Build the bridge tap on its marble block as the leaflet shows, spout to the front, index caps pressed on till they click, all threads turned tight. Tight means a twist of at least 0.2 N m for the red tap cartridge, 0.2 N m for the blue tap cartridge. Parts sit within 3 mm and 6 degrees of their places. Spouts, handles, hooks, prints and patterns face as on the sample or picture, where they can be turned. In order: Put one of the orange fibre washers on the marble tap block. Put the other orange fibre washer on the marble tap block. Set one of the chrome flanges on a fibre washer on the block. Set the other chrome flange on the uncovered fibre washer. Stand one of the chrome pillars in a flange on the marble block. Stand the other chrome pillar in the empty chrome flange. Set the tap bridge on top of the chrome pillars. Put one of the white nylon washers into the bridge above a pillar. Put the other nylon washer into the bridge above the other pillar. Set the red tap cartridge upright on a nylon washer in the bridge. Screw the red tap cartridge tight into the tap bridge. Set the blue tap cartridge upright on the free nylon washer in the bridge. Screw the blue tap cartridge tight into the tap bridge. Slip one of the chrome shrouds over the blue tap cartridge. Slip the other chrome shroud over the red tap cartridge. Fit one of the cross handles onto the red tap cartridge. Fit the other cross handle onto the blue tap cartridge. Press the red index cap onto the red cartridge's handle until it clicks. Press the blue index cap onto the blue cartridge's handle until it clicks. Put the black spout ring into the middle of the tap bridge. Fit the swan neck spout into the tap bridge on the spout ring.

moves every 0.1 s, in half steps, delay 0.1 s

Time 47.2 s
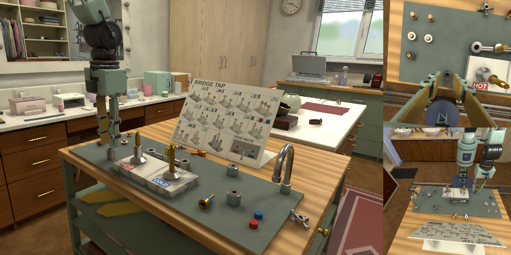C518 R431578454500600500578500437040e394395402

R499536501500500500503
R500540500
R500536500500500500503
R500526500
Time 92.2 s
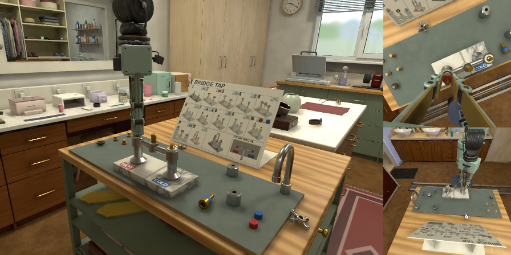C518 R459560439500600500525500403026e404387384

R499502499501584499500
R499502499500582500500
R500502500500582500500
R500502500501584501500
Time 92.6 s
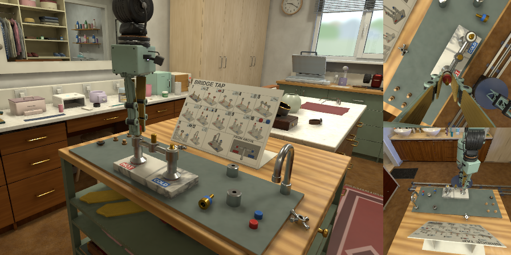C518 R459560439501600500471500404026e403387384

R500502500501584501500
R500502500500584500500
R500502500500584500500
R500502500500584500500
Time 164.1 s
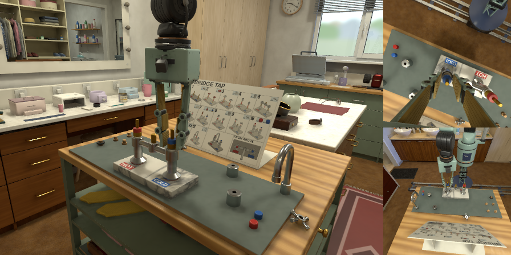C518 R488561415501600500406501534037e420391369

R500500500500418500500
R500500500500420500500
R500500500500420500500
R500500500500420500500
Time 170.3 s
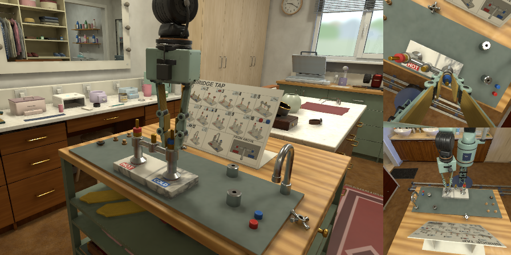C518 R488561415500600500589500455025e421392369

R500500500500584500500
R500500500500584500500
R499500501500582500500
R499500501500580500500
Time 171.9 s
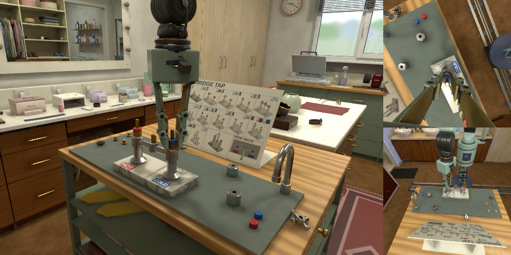C518 R488562415501600500403501476025e421391369

R500498500500580500500
R499498501500582500500
R499498501500582500500
R499498501500578500512
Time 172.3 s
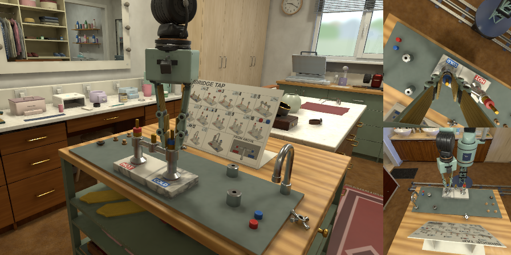C518 R488562415500600500406500535025e421391369

R500498500500554500500
hold
R500500500
hold
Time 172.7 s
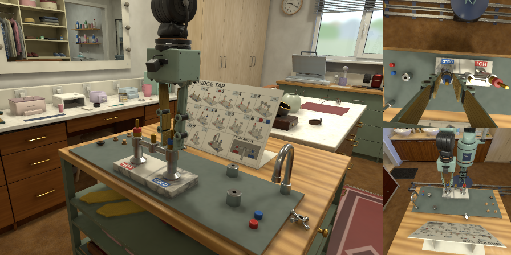C518 R488561415500600500427500569037e421391369

hold
R500500500500500500500
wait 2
R500500500500466500500
R500500500500430500500
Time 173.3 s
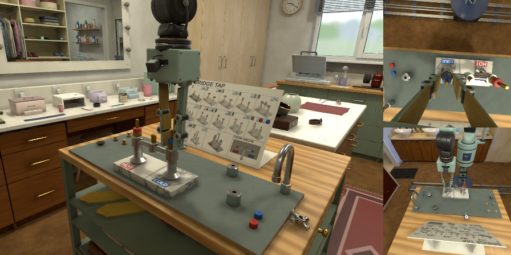C518 R488562415500600500425500567037e421391370

R500500500500416500500
R500500500500418500500
R500500500500420500500
R500500500500420500500
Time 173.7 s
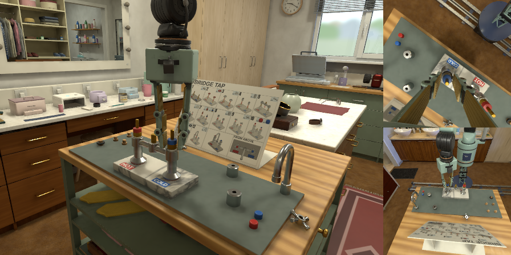C518 R488562415500600500401500512037e421391369

R500500500500420500500
R500500500500418500500
R500500500500418500500
R500500500500420500500
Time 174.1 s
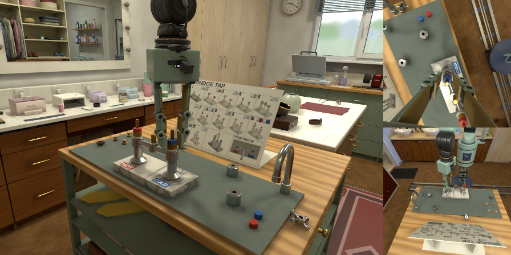C518 R488562415501600500411501454037e421391369

R500500500500420500500
R500500500500420500500
R500500500500420500500
R500500500500420500500
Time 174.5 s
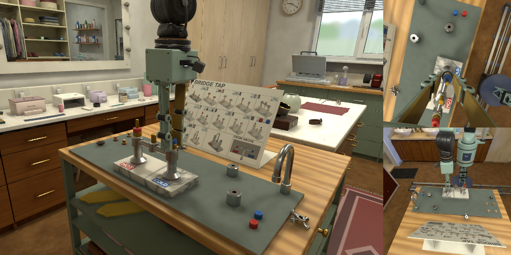C518 R488562415500600500453501412037e421391369

R500500500500420500500
R500500500500418500500
R500500500500416500500
R500500500500416500500
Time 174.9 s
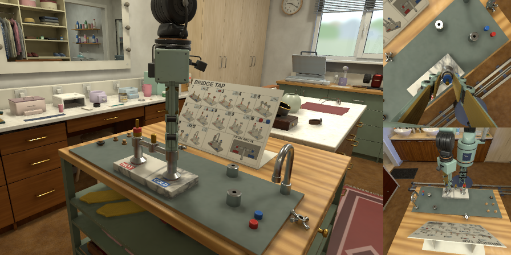C518 R488562415500600501511501401037e421391369

R500500500500416500500
R500500500500416500500
R501500499500416500500
R501500499499416499500
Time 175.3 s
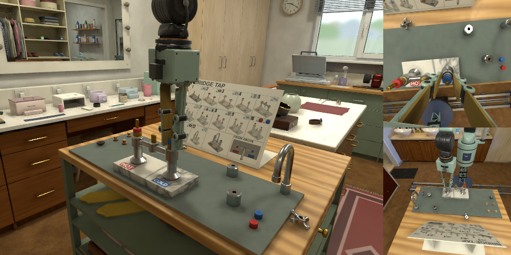C518 R488561415500600501567501426037e421391369

R500500500499416499500
R499500501500416500500
R500500500500416500500
R500500500500416500500
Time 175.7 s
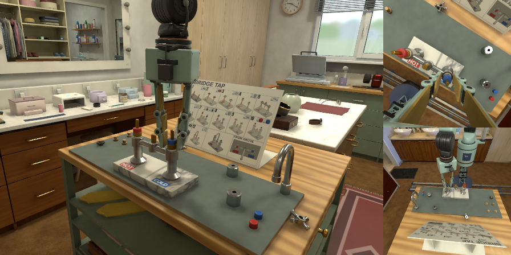C518 R488561415500600500596500472037e421391369

R500500500500418500500
R500500500500416500500
R500500500500416500500
R500500500500416500500
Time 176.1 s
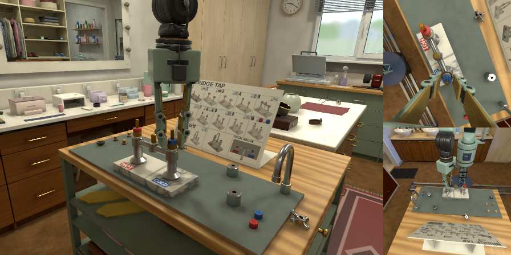C518 R488562415500600500591500541037e421392369

R500500500500416500500
R500500500500418500500
R500500500500418500500
R500500500500416500500
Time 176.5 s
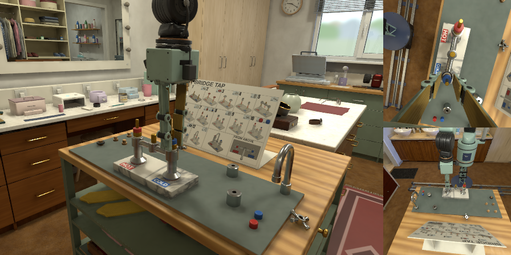C518 R488561415500600500557500582037e421392369

R500500500500416500500
R500500500500416500500
R500500500500416500500
R500500500500422500500
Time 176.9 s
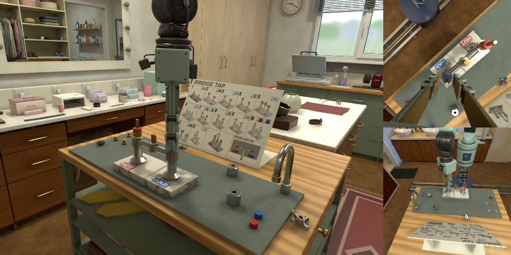C518 R488561415500600500490500600037e421392369

R500500500500450500500
hold
hold
R500500500500502500479
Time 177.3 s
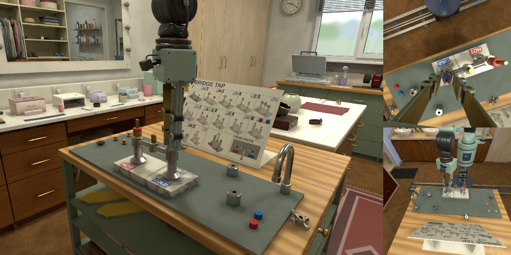C518 R488561415500600500461500592037e421392369

hold
hold
hold
hold
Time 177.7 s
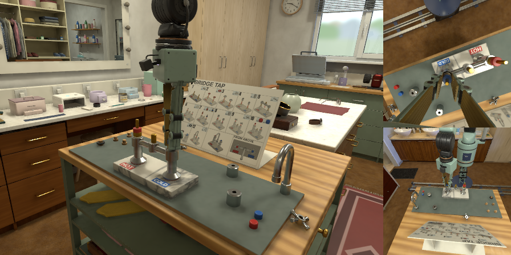C518 R488561415500600499462500592026e421392369

hold
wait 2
R500500500500534500500
R500500500500570500500
R500500500500584500500
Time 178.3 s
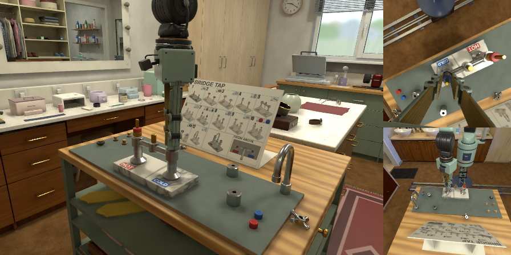C518 R488561415500600499478500598026e421392370

R499500501500582500500
R499500501500584500500
R499500501500584500500
R500500500500584500500
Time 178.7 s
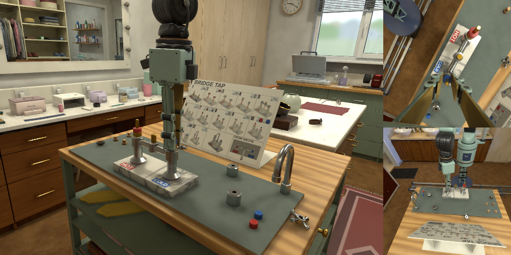C518 R488562415500600500539500592026e421392369

R500500500500584500500
R499500501500584500500
R499500501500584500500
R499500501500584500500
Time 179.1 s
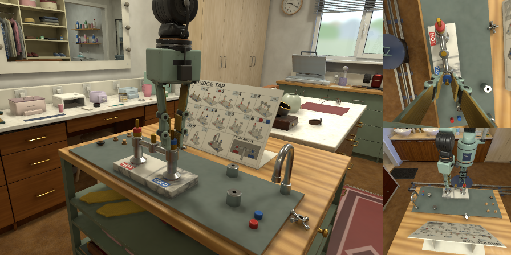C518 R488562415500600500586500552026e421392369

R499500501500584500500
R499500501500584500500
R499500501500584500500
R499500501500584500500
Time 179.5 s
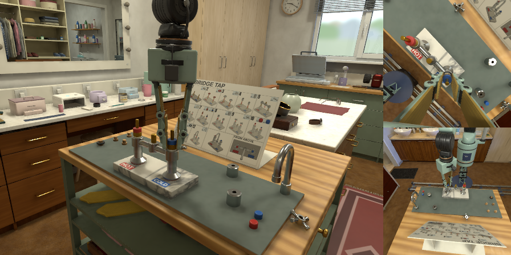C518 R488562415500600500600500492026e421392369

R499500501500584500500
R500500500500584500500
R500500500500584500500
R499500501500584500500
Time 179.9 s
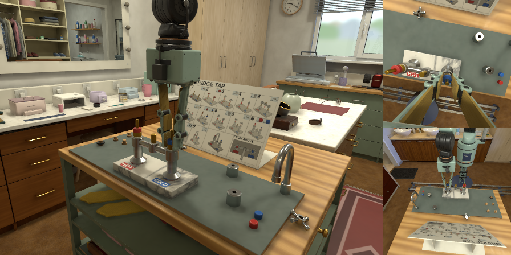C518 R488562415500600500576500435026e421392369

R499500501500584500500
R499500501500584500500
R500500500500584500500
R500500500500582500500
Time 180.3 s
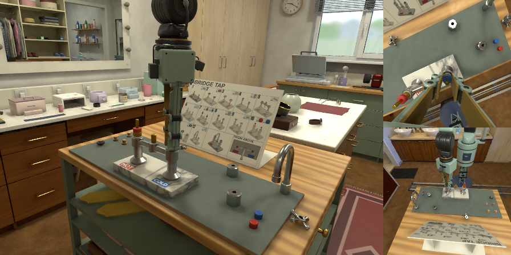C518 R488562415500600500524500403026e421391369

R500500500500582500500
R499500501500582500500
R499500501500580500500
R500500500500580500500
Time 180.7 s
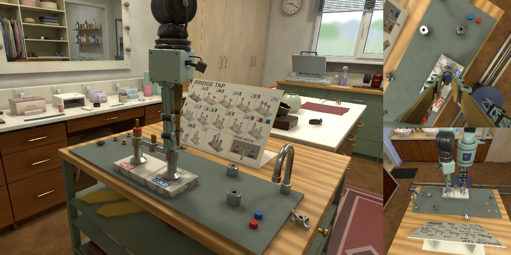C518 R488562415500600500464500407026e421391369

R500500500500580500500
R500500500500580500500
R500500500500580500500
R500500500500582500500
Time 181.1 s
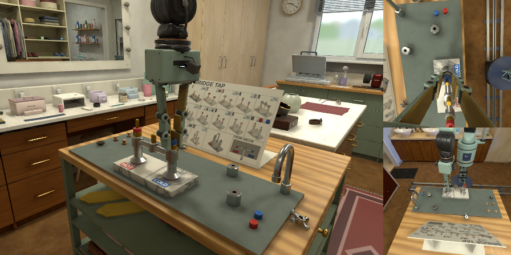C518 R488562415500600500418500443026e421391369

R500500500500582500500
R500500500500578500500
R500500500500558500500
R500500500500478500500
